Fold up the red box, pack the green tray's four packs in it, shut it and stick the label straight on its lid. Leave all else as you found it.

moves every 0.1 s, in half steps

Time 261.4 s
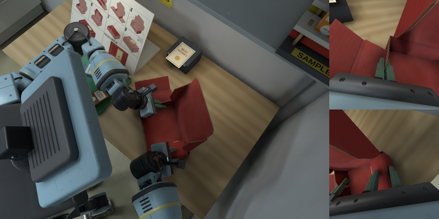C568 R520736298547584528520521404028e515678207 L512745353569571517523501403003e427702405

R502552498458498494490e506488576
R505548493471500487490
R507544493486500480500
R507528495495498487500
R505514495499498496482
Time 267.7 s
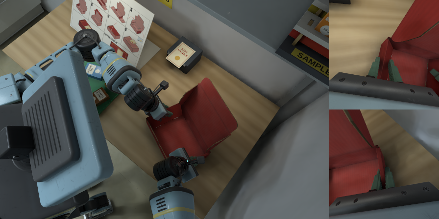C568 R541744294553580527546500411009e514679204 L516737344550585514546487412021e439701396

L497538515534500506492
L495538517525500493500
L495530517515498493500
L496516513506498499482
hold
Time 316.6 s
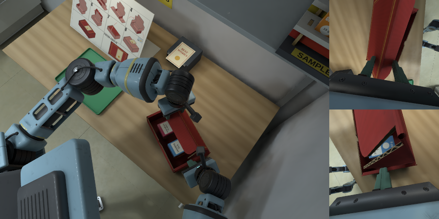C568 R533734291478588543589499546000e512684197 L518708329501600500411501454047e448675348

L469552486508500486500
L473548489515500471497
R500520500 L476550490519500462500
L478554490523500459500
L482552493521500461500
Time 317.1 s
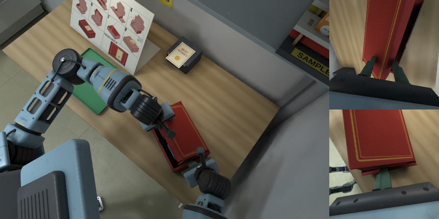C568 R533734290479588543589499546000e512684197 L511720325532593517417536457047e434681360

L487546496516500468500e464516523
L491538498513500473500
L496532499510500478500
L496526499502500498500
L494520499487500527500
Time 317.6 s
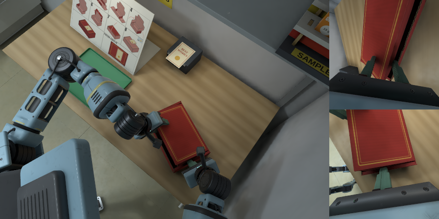C568 R533735290478588543589499546000e512684197 L509727324547585525425553461046e428685364

L496512499480500536500
hold
hold
L502506502498500502500
L502504502
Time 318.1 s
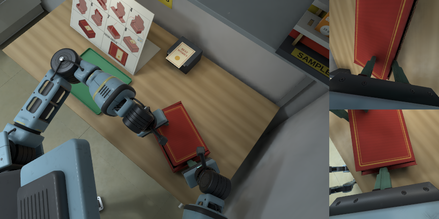C568 R533735290478588543589499547000e512684197 L508728324533593517418538458046e430685363

hold
hold
L500508502490500522503
L498512500480500543500
L500516498478498543500
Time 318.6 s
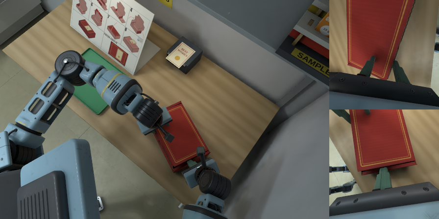C568 R533735290478588543589499546000e512684197 L507729324519598510413522455049e434685361

L498520498480500536500
L498524500485500529500
L500522502488500523500e522504488
L500516502494500513500
hold
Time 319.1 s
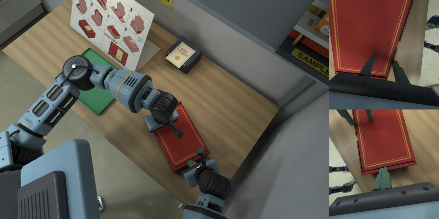C568 R533735290478588543589499546000e512684197 L507732323496600498411495454050e440686357

hold
R502508500493500497500 L499478516
R504500499489502496500 L499446535500498500491
R506490499487502494500 L500440555510494488500
R506482497489502494500 L503458571520490476500
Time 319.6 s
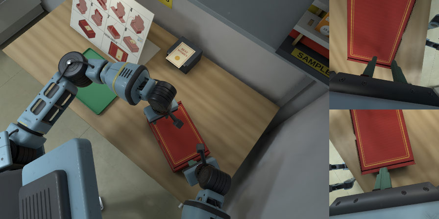C568 R534733290481591537589500546000e511682200 L507723332501600503413503451040e437683359

R504476497491500494500 L506474586525486469500
R504478497491500494500 L510482594526484466500e442494529
R504480497489500496500 L513488597528484466500e444498527
R505480495489502496540 L513488597528484466500e446504525
R505478495493502495540 L513490597526486466500e451510522
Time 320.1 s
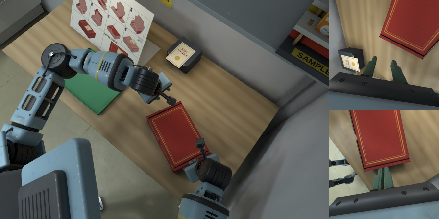C568 R535727289486595528589500545012e508677204 L510718358530591529428541445040e423682366

R505482493493500497540 L511490598526486466500e453512519
R505480493 L511488598528484466500
R503480495496500499500 L513488597528484466500
R503480493495500497500 L513488597526486466500
R503482493495500497500 L511490591525486469500
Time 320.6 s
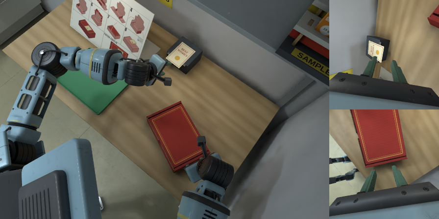C568 R536722287488596524589500546044e507674206 L513715385549568555453574451040e412687370

R503488495 L505494556517490481500
L501498518
R500500500 L500500502502500498500
hold
L500500500
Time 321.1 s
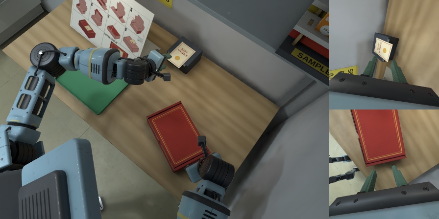C568 R537721287488597523589500545044e506673206 L513714390551562560459579454040e410689371

hold
hold
L502500498
hold
L502502500
hold
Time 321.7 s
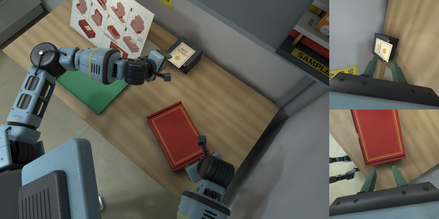C568 R537721287488597523589500546044e506673206 L514714389551562560459579454040e410689371

hold
hold
L508528511516500487500
L516556521532500474500
L519560525530502474500
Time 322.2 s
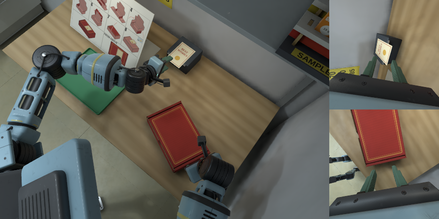C568 R537721287488597524589500545044e506673206 L516722392557546568469589465040e409693371

L523544526523502479500e506524499
L526530530514500487500
L528520527507500493460
L516514519504500497500
hold
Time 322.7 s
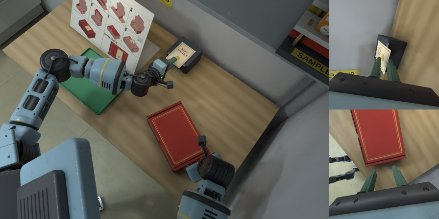C568 R537721287488597523589500545044e506673206 L522728399561534571477594474011e413697371

hold
hold
hold
hold
hold
L492460491
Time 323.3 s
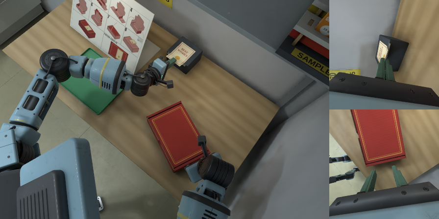C568 R537721287488597524589500545044e506673206 L522727399562533571478594475000e413697371

L486416480
L481406455498504502500
L482432436498506502500
L490468414500510500500e494482501
L499496396500514500500
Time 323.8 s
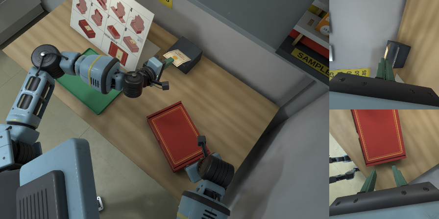C568 R537721287488597524589500546044e506673206 L518710385565535568476594475000e409691371

L501506386500516500500
L500506384500516500500
L499506386500514500500e533498492
L499508386498516500500e537492489
L501508386500516500500e544492485
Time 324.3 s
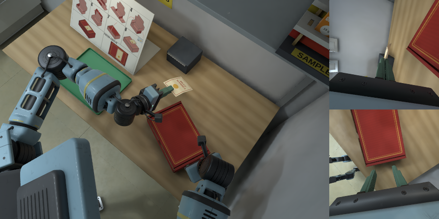C568 R537721287488597523589500545044e506673206 L518711357573534559473594479000e416691370

L501506386500516500500
L501506386498516500500
L499506388500516500500
L499506386500516500500e569496464
L500506394500514500500e566492463
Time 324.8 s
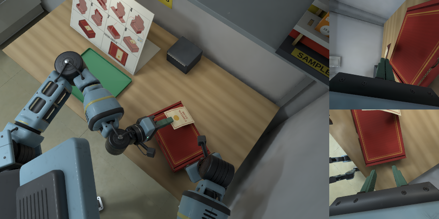C568 R537721287488597523589500546044e506673206 L517713323582535546470594483000e432690363

L500504435500508500500
L500500478
hold
hold
hold
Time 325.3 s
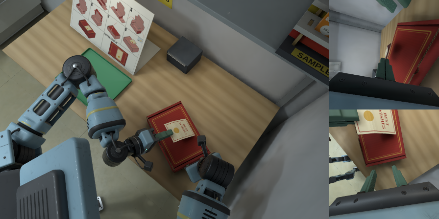C568 R537721287488597523589500546044e506673206 L517714314583535543469594484000e437690360

hold
L502518502
L504538499
L500542498
L495536495
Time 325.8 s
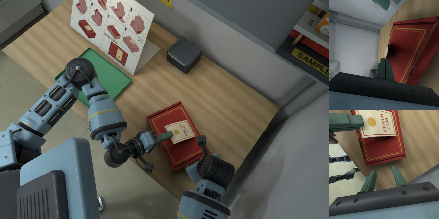C568 R537721287488597523589500545044e506673206 L518720314583535543469594484000e438694359

L491534496
L493532495
L495532497
L498528498500502500512e502506498
L498514500
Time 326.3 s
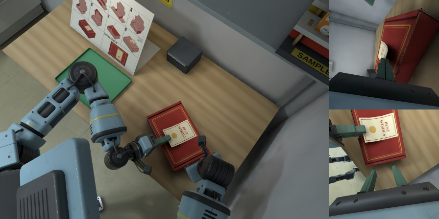C568 R537721287488597524589500545044e506673206 L516729313584535543469594484002e438698359

L496496499498500502500
L473490487494500511500
L453488476491500518500
L462492481494500513500
hold
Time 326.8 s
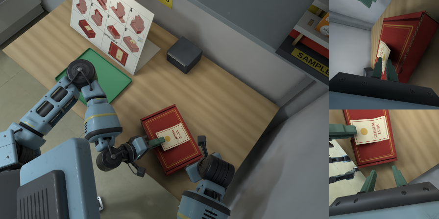C568 R537721287488596524589500546044e506673206 L509727310580544541461590481012e438696359

hold
hold
L500500500
hold
L493498497496500509500
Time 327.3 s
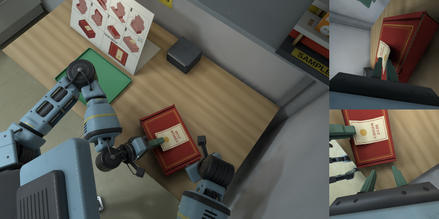C568 R537721287488597524589500545044e506673206 L509727310580544541461590480012e438696359

L486498492491500518500
L482498489488502523500
L480498490486502525500
L480498492486500525500
L480498490488500525500
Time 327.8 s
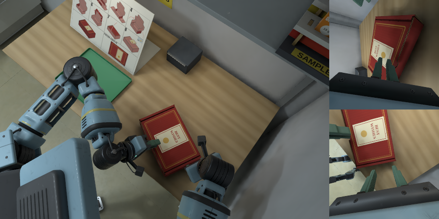C568 R537721287488597524589500546044e506673206 L504726307569563534443577472012e437692360

L484500493491500518500
L493500497
hold
hold
hold
L529492515490500524540
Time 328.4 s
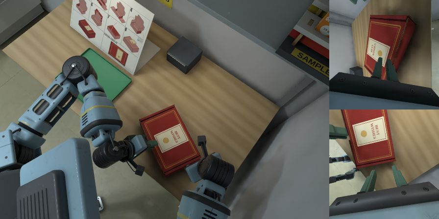C568 R537721287488597524589500545044e506673206 L502726306564570532437571469012e437691360

L556486526477502549540e514472487
L560490527470502559540
L551500521470500559540
L538514515470500559531
L527530513472500556500
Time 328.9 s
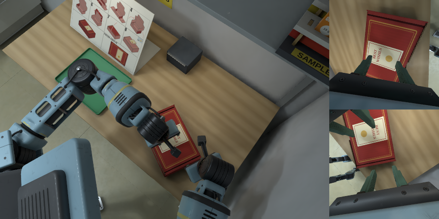C568 R537721287488597523589500545044e506673206 L516726312520598510412522458073e445688353

L518540509481500540500
L507546505
L500536502498500502500
hold
L498506502
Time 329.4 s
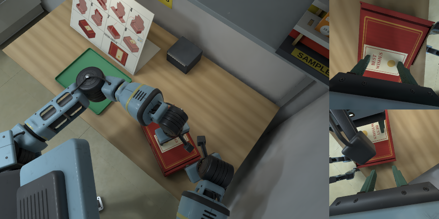C568 R536720287489597524589499546044e506673206 L518732313503600501410504457076e450692349

L498488502501500504460e500488498
L498482502501498504460e501480496
L498486500500498500460e502486498
L498496498500500500465
L500500500
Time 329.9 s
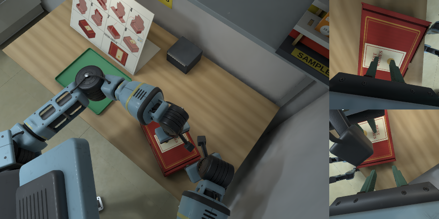C568 R537721287488597523589500546044e506673206 L518730314502600501410502457024e450689349

hold
hold
L500512500
L500530500
L500530500
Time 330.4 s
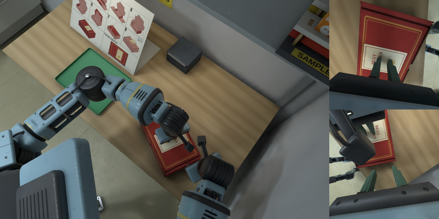C568 R537721287488597524589500545044e506673206 L518732314502600501410502457018e450691349

hold
hold
hold
L496480511498500502527
L490444524
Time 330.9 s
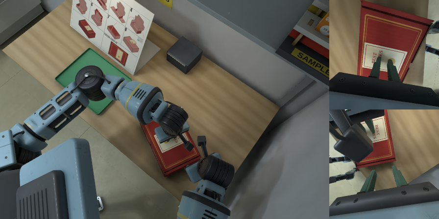C568 R537721287488596523589500545044e506673206 L517729315502600501410502457026e450690350

L483428548
L470440569
Re500500502 L463454584e452476536
L463462593e446464535
L461464595e445472533
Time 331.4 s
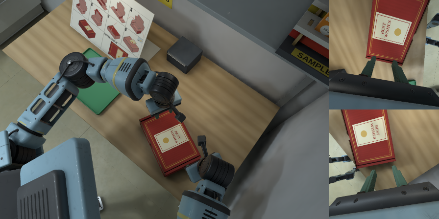C568 R537721287488597523589500546044e506673206 L509715336502600501410502457045e439683358

L462464589e452484527
L478478555
L494494520
L500502500502500502500
hold
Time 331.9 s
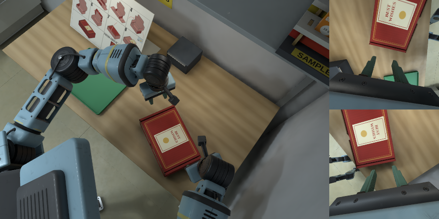C568 R537721287488596524589500545044e506673206 L504711346502600501410502457045e432681361

hold
hold
hold
L502500500
hold
hold
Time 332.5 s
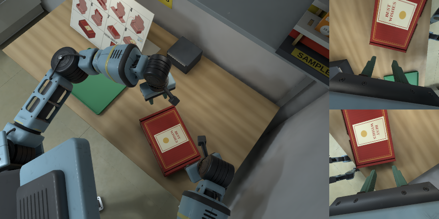C568 R537721287488597524589500545044e506673206 L505711346502600501410502457045e432681361

hold
hold
hold
hold
hold
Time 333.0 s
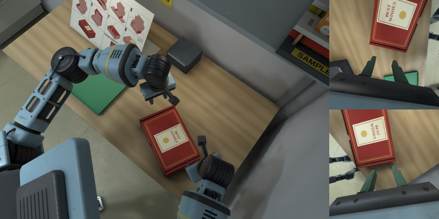C568 R537721287488597524589500546044e506673206 L505711346502600501410502457045e432681361

hold
hold
hold
hold
hold
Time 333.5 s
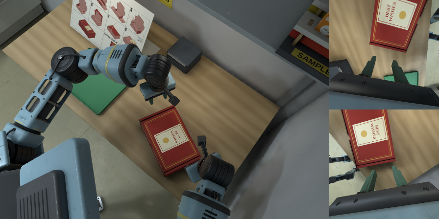C568 R537721287488597524589500546044e506673206 L505711346502600501410502457045e432681361

done
